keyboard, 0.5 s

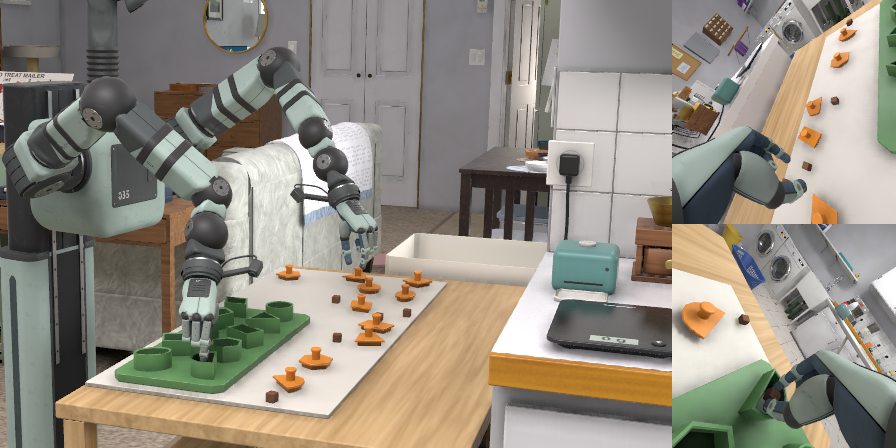R -197 492 1516, -3 100 -5, 0 -5 -100, 7, tips 13 25 104, 14 50 106, 5 38 53, -8 35 47. L 46 427 1911, 0 100 0, -64 0 77, 16, tips 12 -20 104, 12 -59 105, 5 -37 62, -9 -34 55. Base. Camera 1305, 0 18 98, 100 -2 0

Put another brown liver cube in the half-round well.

R> d1 r7 z11 thumb 0 -8 0 index -2 10 0 middle 0 -3 4 ring 0 -1 4
